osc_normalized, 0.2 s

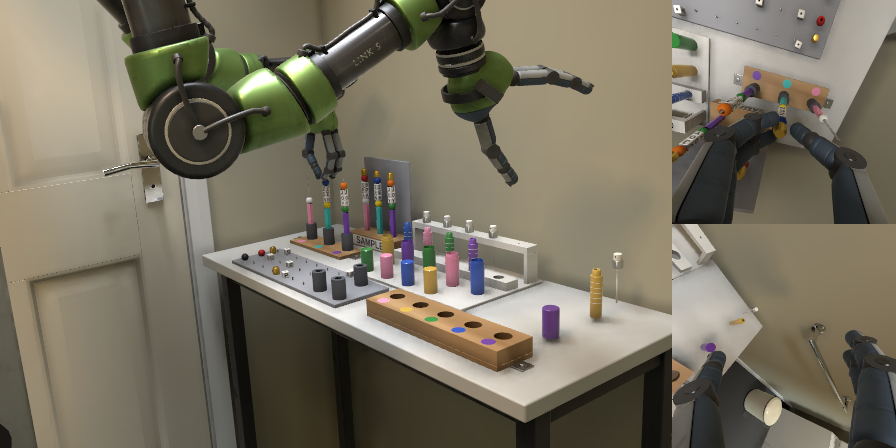R 579 -348 300, 78 -24 -58, 47 -39 79, 126, tips 0 -75 146, 12 74 147, -12 74 147. L 653 295 170, 0 -1 -100, -16 99 -1, 12, tips 0 15 146, 12 -14 146, -12 -15 147. Base. Camera -174 -952 416, 55 80 -24, 81 -58 -7

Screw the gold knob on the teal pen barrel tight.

[0.000, 0.000, 0.000, 0.000, 0.000, 0.000, -1.00, 0.000, 0.000, 0.000, 0.000, 0.000, 0.000, 0.000, 0.000, 0.000, -0.010, -0.002, -0.001, 0.005, -0.005, 0.672, 0.80, 0.000, 0.000, 0.000, 0.000, -0.007, 0.000, 0.000, 0.000, 0.000, 0.000, 0.000, 0.000]
